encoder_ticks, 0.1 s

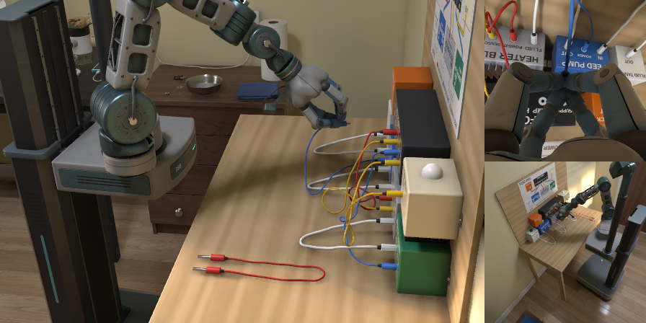R joints 67 -109 10 122 15 9 -30, 537 103 967, 63 22 -74, 26 84 48, 4, tips 0 -15 154, 13 0 154, 0 9 151, -8 0 151. Torso joints 556. Base. Camera 676 -1212 1551, -24 85 -47, 97 25 -5
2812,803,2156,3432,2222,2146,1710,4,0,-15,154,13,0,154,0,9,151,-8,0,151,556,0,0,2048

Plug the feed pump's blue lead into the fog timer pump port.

2744,859,2214,3324,2317,2234,1778,0,0,8,138,-23,0,124,0,-21,126,21,0,126,556,0,0,2048
